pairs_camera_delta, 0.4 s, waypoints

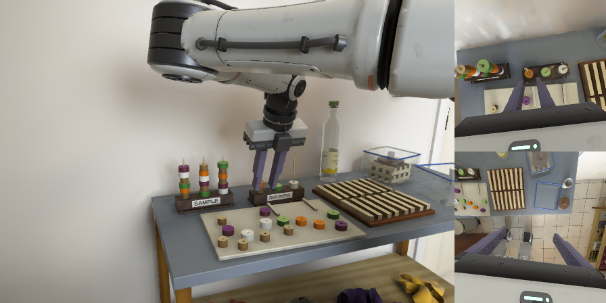R 521 -131 639, 1 96 26, 99 -4 13, 128. L 90 77 786, -10 82 56, 95 -9 30, 32. Base. Camera 343, -1 -96 -26

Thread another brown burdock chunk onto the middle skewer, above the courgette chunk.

R: position x=+0 y=+0 z=+0 | L: position x=+33 y=+43 z=-136 rotation rx=-0.4 ry=+0.0 rz=+0.0 grip=-3
